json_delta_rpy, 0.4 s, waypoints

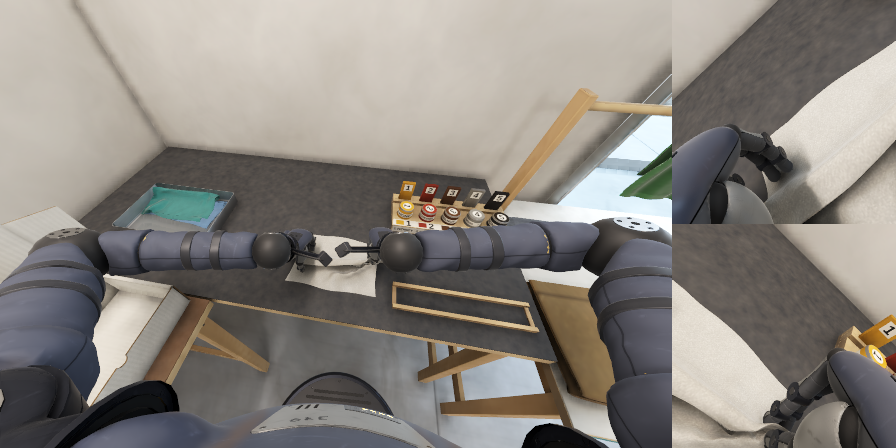R 460 -66 911, 2 0 -100, 100 6 2, 0, tips 15 36 125, 24 50 126, 8 51 126, -10 43 56, -22 42 51. L 463 123 877, 2 0 -100, -99 13 -2, 57, tips 15 -11 125, 24 -83 125, 7 -82 126, -10 -41 66, -21 -39 60. Base. Head 5 50. Camera 127 7 1437, 64 6 -77, 9 -100 0

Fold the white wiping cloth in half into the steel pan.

{"right": {"position": {"x": 0.1, "y": -0.4, "z": -0.6}, "thumb": {"thumb_x": 2.1, "thumb_y": 23.5, "thumb_z": -8.9}, "index": {"index_x": -3.6, "index_y": -12.1, "index_z": -4.7}, "middle": {"middle_x": -2.6, "middle_y": -10.5, "middle_z": -5.9}, "ring": {"ring_x": 0.1, "ring_y": -0.4, "ring_z": 0.1}, "little": {"little_x": 0.7, "little_y": -0.9, "little_z": 0.6}}, "left": {"position": {"x": 11.4, "y": -0.9, "z": 0.2}, "rotation": {"roll": 0.1, "pitch": -0.9, "yaw": 0.1}, "thumb": {"thumb_x": 0.1, "thumb_y": 0.2, "thumb_z": 0.0}, "index": {"index_x": 0.0, "index_y": -0.5, "index_z": 0.0}, "middle": {"middle_x": 0.0, "middle_y": -0.2, "middle_z": 0.0}, "ring": {"ring_x": 0.0, "ring_y": -0.1, "ring_z": -0.5}, "little": {"little_x": 0.4, "little_y": -0.1, "little_z": -0.8}}, "base": {"forward": 0.1, "left": 0.0, "turn_left": -0.1}, "head": {"pan": 0.1, "tilt": 0.0}}
